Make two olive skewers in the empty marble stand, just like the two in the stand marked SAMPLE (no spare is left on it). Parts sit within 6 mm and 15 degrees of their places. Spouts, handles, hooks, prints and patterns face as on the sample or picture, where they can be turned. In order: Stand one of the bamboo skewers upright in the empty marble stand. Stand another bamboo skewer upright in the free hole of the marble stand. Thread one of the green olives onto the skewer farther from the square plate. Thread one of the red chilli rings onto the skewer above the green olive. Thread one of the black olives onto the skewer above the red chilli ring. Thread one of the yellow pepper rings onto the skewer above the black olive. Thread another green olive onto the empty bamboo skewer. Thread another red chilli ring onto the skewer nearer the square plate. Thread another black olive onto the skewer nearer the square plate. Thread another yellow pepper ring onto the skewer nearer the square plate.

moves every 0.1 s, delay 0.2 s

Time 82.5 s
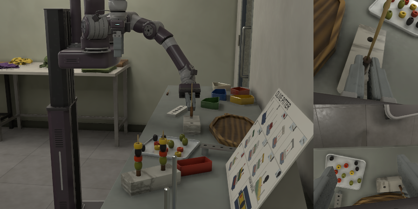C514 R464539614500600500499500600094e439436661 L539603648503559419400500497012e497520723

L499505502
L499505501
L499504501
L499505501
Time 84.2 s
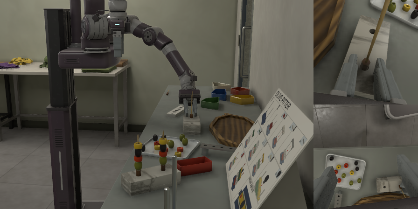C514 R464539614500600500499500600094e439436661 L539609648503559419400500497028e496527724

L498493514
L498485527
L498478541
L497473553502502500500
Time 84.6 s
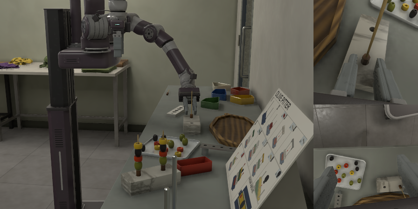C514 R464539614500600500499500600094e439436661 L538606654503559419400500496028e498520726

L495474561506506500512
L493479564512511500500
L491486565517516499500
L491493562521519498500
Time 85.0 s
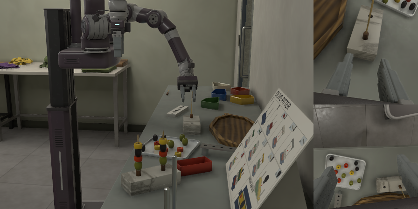C514 R464539614500600500499500600094e439436660 L537597677498565424400501503040e502502738

L491497557522520497500
L492499553522521495500
L493500550521522493500
L494502548520522492500
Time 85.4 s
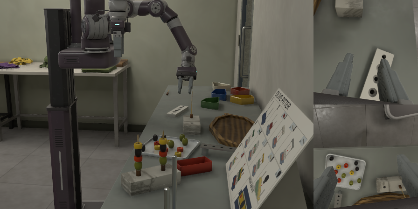C514 R464539614500600500499500600094e439436660 L534595701484584448405501531040e502491745

L495502546519522490500
L495502545518523489500
L496501544517524488500
L497501544515524487500
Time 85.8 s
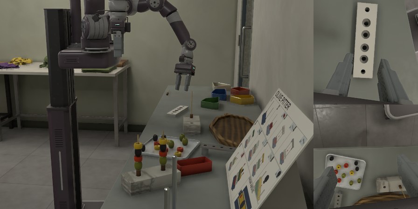C514 R464539614500600500499500600094e439436660 L532596719484596476419501558040e500485746

L498501543513524487500
L498501543512524486500
L498501543511524485500
L499500542509525485500
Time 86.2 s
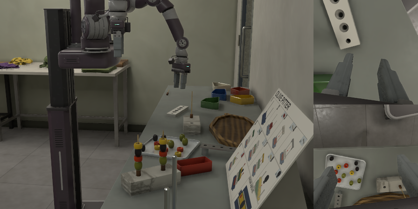C514 R464539614500600500499500600094e439436660 L531596737498600498443501582040e497479748

L499499540507526486500
L499499538505526486500
L499499536503525486500
L498499536502526487500
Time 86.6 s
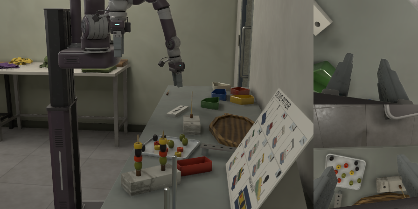C514 R464539614500600500499500600094e439436660 L530596753519598504476501597040e492475756

L496499536501526488500
L496500536500527489500
L496500536499527489500
L496500535498527491500
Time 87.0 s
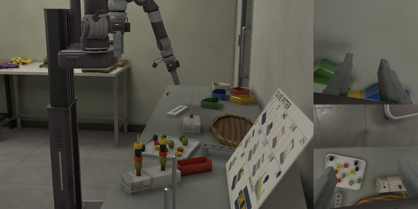C514 R463539614500600500499500600094e439436660 L529596767536593494514501599040e478480770

L496500534497528492500
L495500534497528493500
L494500535497528494500
L493500534497528495500
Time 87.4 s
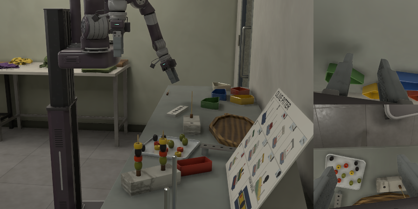C514 R464539614500600500499500600094e439436660 L528596781541587474552501585040e476483786

L493501534497529496500
Re501500500 L492501534497529498500e505518535
L491502535497529499500
L491504535498529499500
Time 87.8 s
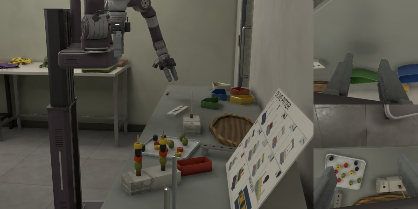C514 R464539615500600500499500600094e439436660 L525596795531583454583501556040e479488803

L491506536499529499500
L490509536500529499500
L490513535500528500500
L492519530500524500500
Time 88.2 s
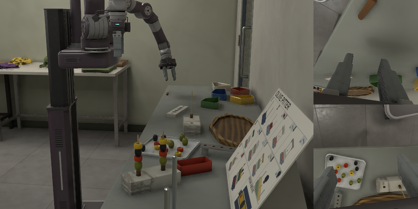C514 R464539615500600500499500600094e439436660 L521599811510581443598500518040e481499814

L494523524500519500500
L496521513501512500500
L499516505501506500500
L500508500
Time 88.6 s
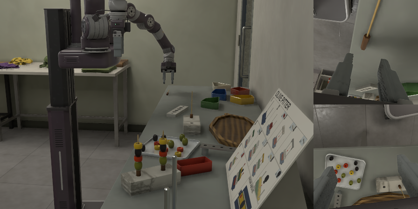C514 R464539615500600500499500600094e439436660 L518607821493581442600501490040e484515819

hold
L500499498
hold
hold
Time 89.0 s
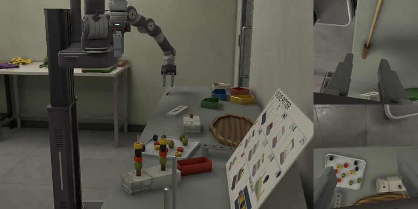C514 R464539615500600500499500600094e439436660 L518610822492581442599501488040e484517819

hold
hold
hold
L500499499
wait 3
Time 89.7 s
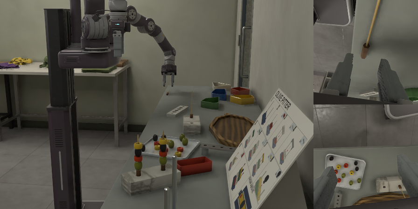C514 R464539615500600500499500600094e439436660 L518610821493581442599501489040e485517819

L499503498500500500488
L499508496
L498513492
L497516490
L497516490500500499500
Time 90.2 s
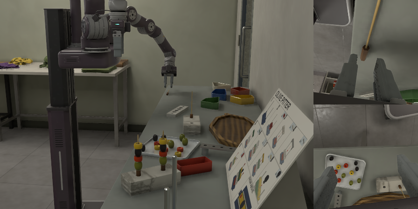C514 R464539615500600500499500600094e439436660 L518613820492581442599501488028e485520819

L498514491
L498510494
L498507496
L499504498
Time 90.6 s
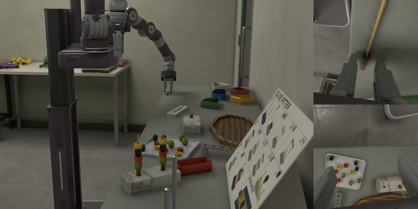C514 R464539615500600500499500600094e439436660 L517619816493581442599500488028e485523817

hold
L499501498500500500479
hold
hold
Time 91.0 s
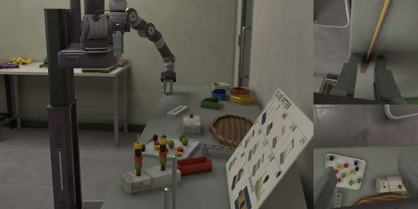C514 R464539615500600500499500600094e439436660 L517620816492581442599501488012e485524817

L501501499
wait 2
L500493500
L500483500
L500466497499496500500
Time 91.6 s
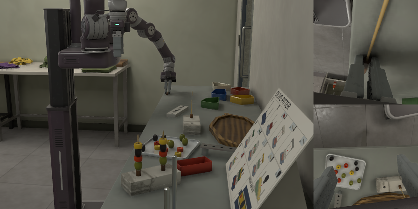C514 R464539615500600500499500600094e439436660 L517619816493581442599501488012e485523817

L500453490498490500500
L502449476495477499500
L504454462491464499500
L505466455487458499500
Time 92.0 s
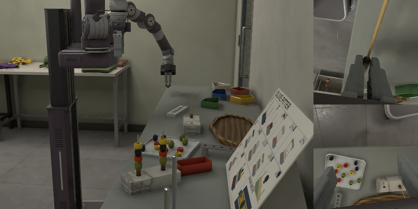C514 R464539615500600500499500600094e439436660 L518603812503580440600499505012e483504816

L505476454485458500500e479472481
L505485454484460501500e482484478
L505490456483464501500
L504493456482467501500
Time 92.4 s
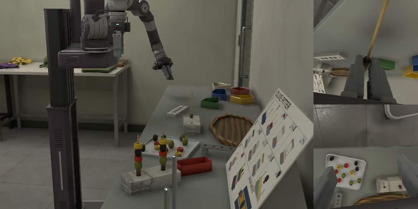C514 R464539614500600500499500600094e440436660 L521592793540569439580506559012e475491808

L503495456481471501500
L502497455480474502500
L502497455479477502500
L501497455478481503500
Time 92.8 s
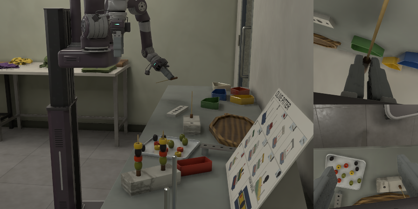C514 R464539614500600500499500600094e440435660 L523590774563555445549527583012e474491798

L500497455478484505500
L500498454477487506500
L500498454476489506500
L499498454476491506500
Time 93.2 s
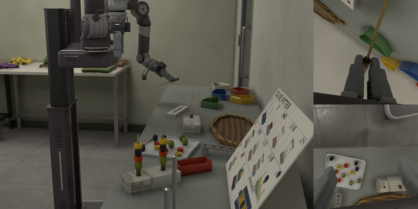C514 R464539614500600500499500600094e440435660 L523590756573544447526555580012e478495787

L499497454476492508500
L499498453477494510500
L498498453477495512500
L498498453477495513500
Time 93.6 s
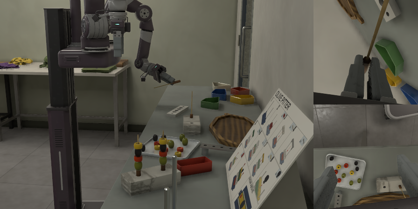C514 R464539614500600500499500600094e440435660 L523589737575534443509580559012e483500771

L498498453477495514500
L498499453478496515500
L498499453479496516500
L498499453480495518500
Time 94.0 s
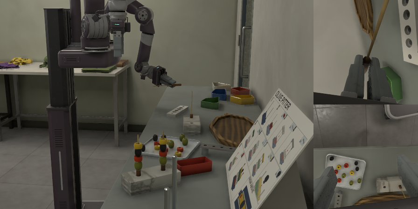C514 R464539614500600500499500600094e440435660 L523589718572530438488594531012e484503754

L498499454481494519500e487498464
L498500455481494520500
L498500455482493520500
L499500455483492521500
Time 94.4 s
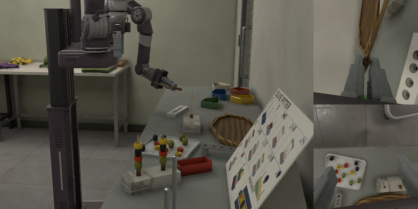C514 R464539614500600500499500600094e439436660 L523589698569531435461592503012e480502738

L499500456484491522500
L498500456484490522500
L498500456485489522500
L498501457486488523500
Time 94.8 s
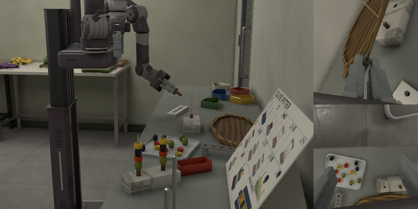C514 R464539614500600500499500600094e439436660 L523590679567537436437574476012e474501726

L498502457487487524500
L500502456487485523500
L501503455486485522500
L503506454487484522500
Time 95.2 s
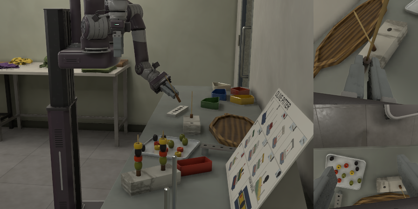C514 R464539614500600500499500600094e439436661 L523591660566546440425543450012e470500716

L504509455489483522500
L506511459490485519500
L508513465490488514500
L509511478493493507500
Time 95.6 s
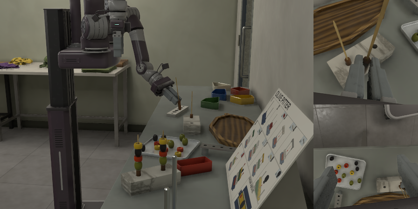C514 R464539614500600500499500600094e439436661 L525595641563556447431510428012e468506707

L508508489496497503500
L505504497
hold
hold
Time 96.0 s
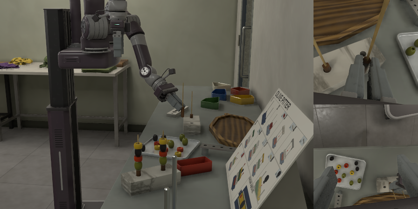C514 R464539614500600500499500600094e439436661 L528599634563557447435500424012e469513704

hold
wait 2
L500499503
hold
hold
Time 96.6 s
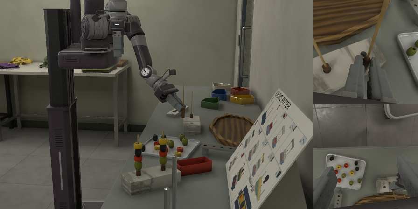C514 R464539614500600500499500600094e439436661 L528599635563557447435500424012e469513705

hold
L502500499
L506500496
L511501492
L515502489
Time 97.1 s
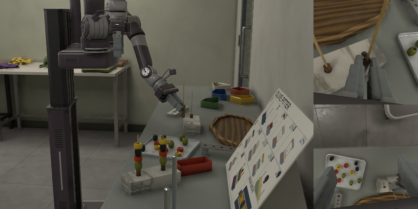C514 R464539614500600500499500600094e439436661 L529599634563557447435500424012e469514704

L515503488
L513502490
L509501493
L505500496
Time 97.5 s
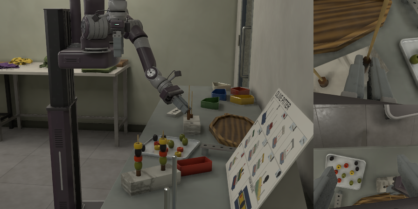C514 R464539614500600500499500600094e439436661 L535601630563557447436500424012e472520703

hold
hold
hold
hold
